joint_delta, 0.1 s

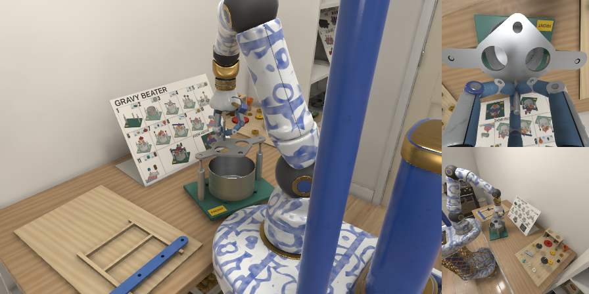R joints -35 19 -68 116 22 60 -88, 400 -141 1066, -1 3 -100, 72 70 2, 2, tips 0 -9 132, 9 5 133, -8 4 133. Torso joints 585. Base. Camera -211 557 1526, 59 -66 -47, -74 -67 0

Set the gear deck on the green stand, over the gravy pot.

R506505506502505496496505t500514488i476490478m523492481 B500500500
